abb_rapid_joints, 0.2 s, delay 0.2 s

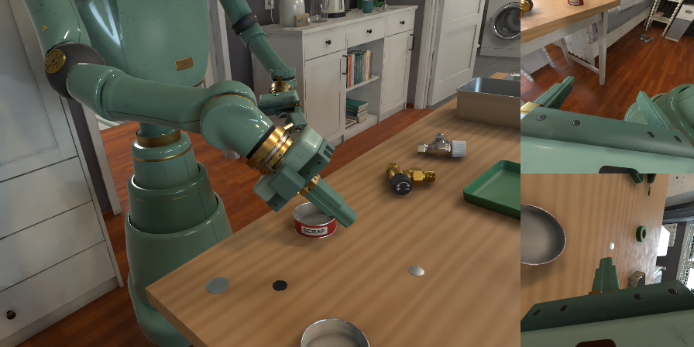R joints 43 22 -28 55 53 -43 91, 687 -281 871, 73 19 -66, 64 16 75, 0. L joints -9 44 -32 99 119 -38 84, 305 150 797, 32 -84 -45, -95 -28 -15, 110. Torso joints 392. Camera 852 -707 1168, -52 73 -45, 83 55 -8
T_ROB_R: MoveAbsJ [43.0,22.0,-28.1,54.9,53.1,-43.0,90.7], vmax, fine, tool0;
T_ROB_R: g_MoveTo 0.0;
T_ROB_L: MoveAbsJ [-8.5,43.6,-31.6,99.2,119.2,-38.2,84.1], vmax, fine, tool0;
T_ROB_L: g_MoveTo 110.0;
Set_torso [392.3];

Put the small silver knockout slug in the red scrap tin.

T_ROB_R: MoveAbsJ [42.4,25.1,-26.2,66.4,52.1,-52.0,99.3], vmax, fine, tool0;
T_ROB_R: g_MoveTo 0.1;
T_ROB_L: MoveAbsJ [-8.4,44.6,-31.8,100.8,119.4,-36.7,83.2], vmax, fine, tool0;
Set_torso [355.2];
